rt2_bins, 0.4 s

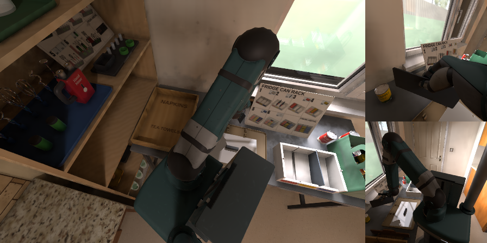R 77 -522 1033, 41 -40 -82, -61 -79 8, 0, tips 17 41 124, 22 53 126, 5 53 125. Base. Head -52 58. Camera -12 118 1742, 32 -42 -85, -79 -61 0

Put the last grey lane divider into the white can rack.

0 126 128 129 128 127 128 255 128 128 129 128 128 128 128 128 128 62 133 96 128 128
